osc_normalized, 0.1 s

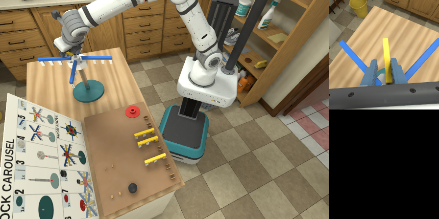R 363 -620 1108, -17 -61 -78, -96 27 0, 26. Base. Camera 892 -51 1605, -60 -10 -80, -28 96 9

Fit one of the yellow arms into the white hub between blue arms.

[0.052, -0.011, 0.002, 0.000, 0.000, 0.089, 0.40, 0.000, 0.000, 0.000]
